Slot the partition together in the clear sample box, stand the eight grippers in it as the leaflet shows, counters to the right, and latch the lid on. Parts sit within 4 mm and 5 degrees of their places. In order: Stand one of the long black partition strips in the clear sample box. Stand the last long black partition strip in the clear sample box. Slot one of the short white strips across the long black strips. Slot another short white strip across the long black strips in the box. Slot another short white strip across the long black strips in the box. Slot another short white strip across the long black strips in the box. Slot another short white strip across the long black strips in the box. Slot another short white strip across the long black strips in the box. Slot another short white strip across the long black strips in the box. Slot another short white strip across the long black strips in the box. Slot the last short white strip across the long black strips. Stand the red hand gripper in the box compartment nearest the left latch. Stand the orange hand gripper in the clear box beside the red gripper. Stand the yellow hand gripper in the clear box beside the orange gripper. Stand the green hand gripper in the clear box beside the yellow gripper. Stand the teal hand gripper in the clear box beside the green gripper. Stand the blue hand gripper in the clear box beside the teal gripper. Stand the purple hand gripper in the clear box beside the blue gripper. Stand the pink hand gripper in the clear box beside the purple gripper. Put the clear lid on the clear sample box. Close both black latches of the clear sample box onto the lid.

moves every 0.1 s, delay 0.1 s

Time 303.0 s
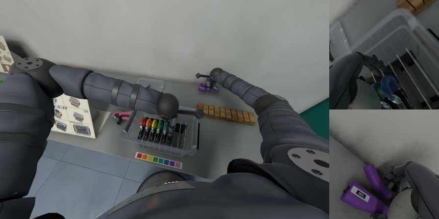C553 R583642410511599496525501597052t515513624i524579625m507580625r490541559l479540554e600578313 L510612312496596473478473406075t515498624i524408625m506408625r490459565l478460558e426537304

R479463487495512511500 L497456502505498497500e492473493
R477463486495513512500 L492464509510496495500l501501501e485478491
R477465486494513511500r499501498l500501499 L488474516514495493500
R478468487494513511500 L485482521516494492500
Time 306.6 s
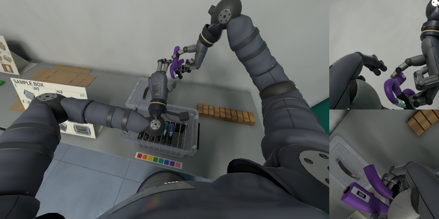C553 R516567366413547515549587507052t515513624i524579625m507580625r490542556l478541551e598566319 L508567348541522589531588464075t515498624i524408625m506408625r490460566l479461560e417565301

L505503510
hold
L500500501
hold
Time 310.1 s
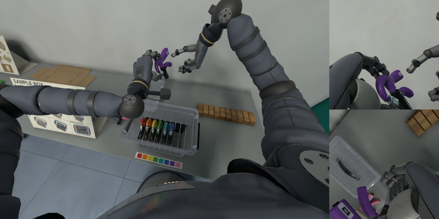C553 R516566366413547515549587507064t515507625i524586626m507587626r490541566l478539560e598566319 L493561351540555574516575436050t515487624i525421625m505423625r490458556l478458551e396544291

R511494498 L491479481484503507500e486459483
R519491495500499500500 L497480479484503508500
R524491492501498499500 L502481478484503508500
R523502486503495498500 L507484476484504508500
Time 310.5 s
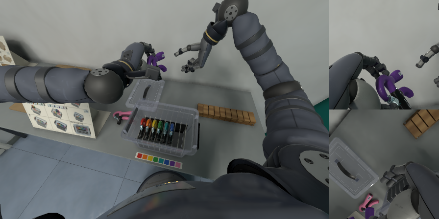C553 R522564365413547514549587508064t515507625i524586626m507587626r490541566l478539560e603564316 L489553342535575556504559419050t515487624i525421625m505423625r490458556l478458551e393527285

R516520477505490496500 L510488476483504507500
R504530474507487494500 L513493476483503507500
R490532478508486493500 L517497476484503508500e519474502
R479529485508485492500 L519501478484504508500e523477505
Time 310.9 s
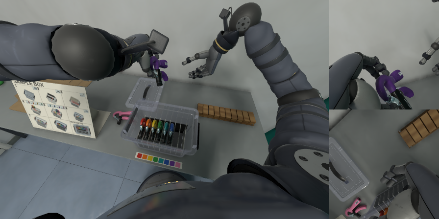C553 R527571357415552507552583520064t515507625i524586626m507587626r490541566l478539560e610567309 L493549332530588537495540408050t515487624i525421625m505423625r490458556l478458551e396518284

R471525491508486491500 L520505480484504508500e525483508
R466522496508486491500 L521508480484504508500
R464519500508487491500 L523510481485504508500
R464514504508487491500 L525513481485504508500
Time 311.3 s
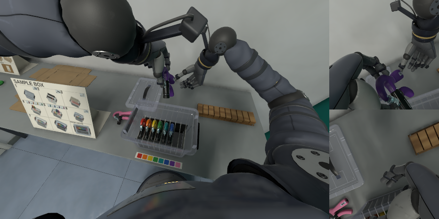C553 R516583351422562496555572542064t515507625i524586626m507587626r490541566l478539560e604571313 L501551322519597513486516402050t515487624i525421625m505423625r490458556l478458551e407510287

R463510510508487490500 L526517481485503509500
R463505516508488490500 L525522481485503509500
R465500522507489490500 L523529483485504508500
R472497521505491492500 L518535487486504508500
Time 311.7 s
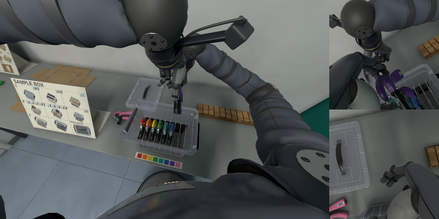C553 R498588357435575489554556562064t515507625i524586626m507587626r490541566l478539560e583571325 L513561311504599487480488403050t515487624i525421625m505423625r490458556l478458551e426510295

R480497516504494494500 L512541492488503507500e523516513
R489498509503497497500 L507543496492502504500
R496499503 L502542498
L500540499500500500500
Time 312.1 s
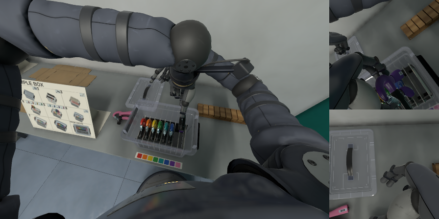C553 R491587363442580488553549569064t515507625i524586626m507587626r490541566l478539560e576568328 L517578308495596471478471407050t515487624i525421625m505423625r490458556l478458551e433518300

R500500500 L499538500e503527510
L500533500e501534511
L500525500e500534509
L500515500e500523505
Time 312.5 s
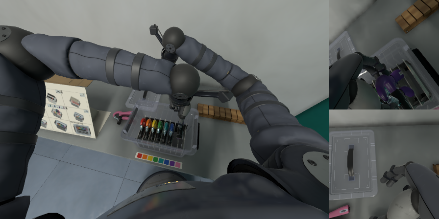C553 R491588363441580488553549569064t515507625i524586626m507587626r490541566l478539560e576569328 L517594308495596472478471407050t515487624i525421625m505423625r490458556l478458551e433531305

Le500511502
hold
hold
hold
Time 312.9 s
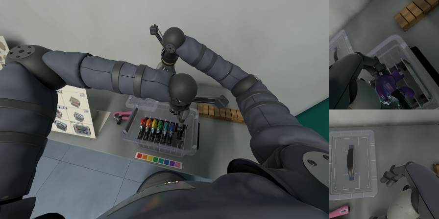C553 R491587363441580488553549569064t515507625i524586626m507587626r490541566l478539560e576569328 L517597308495596472478471407050t515487624i525421625m505423625r490458556l478458551e433534305

Rt500495500i500506500m499505500 L498501500501500503500t503470494i496518497m502513497r500499500e503502501
L497503500503501505500e507503501
L498506500503501504500e504508502
L498509500502501503500e505511502
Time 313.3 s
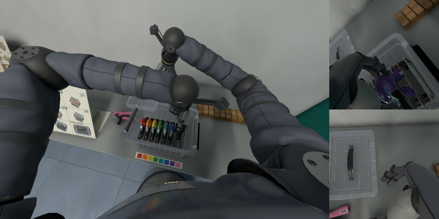C553 R491587363441580488553549569072t515504625i524590626m506590626r490541566l478539560e576569328 L517597308491596474478472406050t515487624i524421625m505423625r490457556l478458551e435535305

L499513499501501502500e502520503
L499516500e500528503
L500518501e499531502
L500524502t502468493i497515497m502511497e501530500
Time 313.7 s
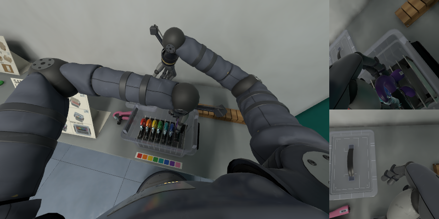C553 R491588363441580488553549569074t515502625i524592626m506591626r490541566l478539560e576569328 L516602308488596476478474406051t515489625i524423625m505425625r490457556l478458551e436544307

L501530504498500501500i499512498m500510497e500528500
L502521505t502469494i499515497m500514495e501524499
L501518503499500500500e501526498
L500517501i497518496e500520498
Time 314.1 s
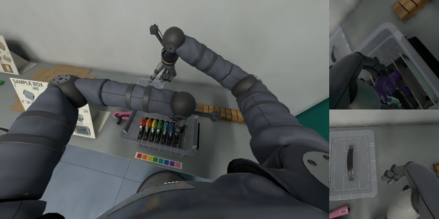C553 R491588363441580488553549569074t515502625i524592626m506591626r490541566l478539560e576568328 L516612309488596475478472406050t515488624i525422625m505424625r490457556l478458551e435555306

L500515502e499515498
L500513502e500517497
L500512502e500516497
L500510501e501514497
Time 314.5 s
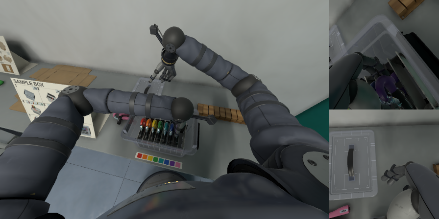C553 R491588363441580488553549569074t515502625i524592626m506591626r490541566l478539560e576569328 L516619310488596474478472407050t515488624i525422625m505424625r490457556l478458551e435565305

L500505500
hold
hold
hold
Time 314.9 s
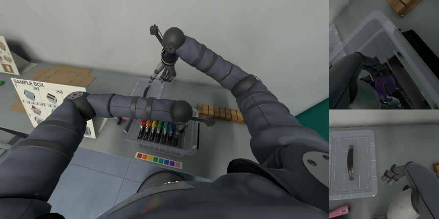C553 R491588363441580488553549569074t515502625i524592626m506591626r490541566l478539560e576569328 L516622310488596474478472406050t515488624i525422625m505424625r490457556l478458551e435567305

hold
Lt501478497i498513498m501511497
Lt500492499i499504499m500504499
Lt500501500i500499500m500499500
Lt500502500i500498500m500498500
L500500500t500503500i500497500m500496500
Lt500504500i500496500m500496500
Lt500509500i499488500m501486500r500502503l501502502
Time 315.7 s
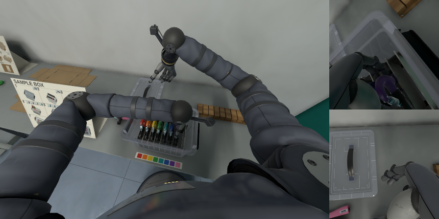C553 R491588363441580488553549569074t515502625i524592626m506591626r490541566l478539560e576569328 L516622311488596474478472406056t515492624i525419625m505421625r490457556l478458551e435567305

Lt500507500i499489500m501487500r500501503l500501503
Lm501490500r500502507l501502506
Lt500501500m501497500r500500504l500501504
L500499500r500501503
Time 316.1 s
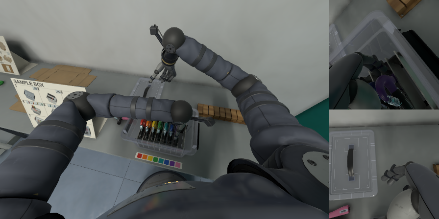C553 R491588363441580488553549569074t515502625i524592626m506591626r490541566l478539560e576569328 L516622311488596474478472406076t515499624i524408625m506408625r490459561l478460555e435567305

L500492500t500499500r500500502l500500502
L500482500r500500502
L500472499r500500502
L499465500r500500502l501500502e500478504
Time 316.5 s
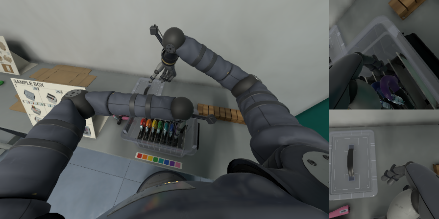C553 R491588363441580488553549569074t515502625i524592626m506591626r490541566l478539560e576569328 L516614310488596474478472406075t515498624i524408625m506408625r490459564l478460558e436564305

L496460502500499499500e496463504
R500501500 L491457505500498497500r500501501e485457502
R499508503501497499500e503501499 L479459510501496492500
R497517508501494499500 L468462515502495487500
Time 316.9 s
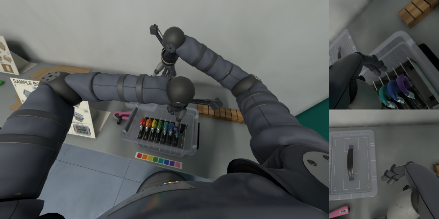C553 R491588363442580487552548571074t515502625i524592626m506591626r490541566l478539560e576569328 L512596313494597475480474406075t515498624i524408625m506408625r490460566l479461560e428548306

R495529515503490500500 L462465518503494484500
R494540519504487500500 L462468519503493484500
R494545522506485499500 L465470521503492484500
R491547522507484499500 L468472522502492484500
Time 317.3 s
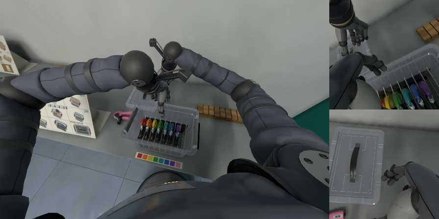C553 R489605371446582481538544581074t515502625i524592626m506591626r490541566l478539560e577575326 L497582322520596481485483403075t515498624i524408625m506408625r490460566l479461560e405550297

R482546519508484498500e486514499 L467475524502492484500
R471541515509485497500e476510502 L466477527502492484500
R460533510509486496500 L467479530502492484500
R452525505510488496500 L468479532502492484500
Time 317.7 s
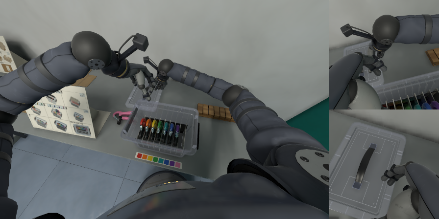C553 R480621377453586479522534592074t515502625i524592626m506591626r490541566l478539560e571579326 L485572332542590486492488401075t515498624i524408625m506408625r490460566l479461560e392553289

R448517500510490495500 L471478534502492484500
R446512494510491493500 L474478537502491485500
R446508488510493492500e448496499 L480478537502492487500
R448507481510495492500e449495496 L486480535501493489500
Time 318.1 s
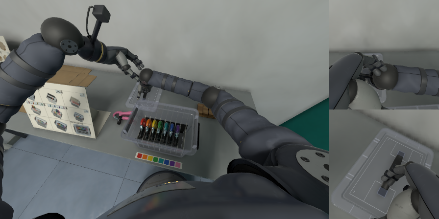C553 R458629377464592485509520598074t515502625i524592626m506591626r490541566l478539560e551581327 L474563348563578495502492400075t515498624i524408625m506408625r490460566l479461560e385557282

R455506471509497491500e455497492 L492485527501495492500
R463505461508498490500e460499490 L496490517501497495500
R472502457507499491500e468491494 L499494508
R480501457506500492500e474489495
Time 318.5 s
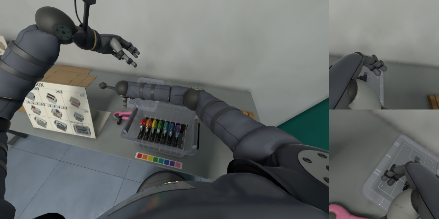C553 R439631361479598497506504600074t515502625i524592626m506591626r490541566l478539560e528578324 L471556359571571500507492401075t515498624i524408625m506408625r490460566l479461560e387558283

R488501467504501493500
R493500478502500496500 L500501499
R497500489500500498500
R499500497500500499500
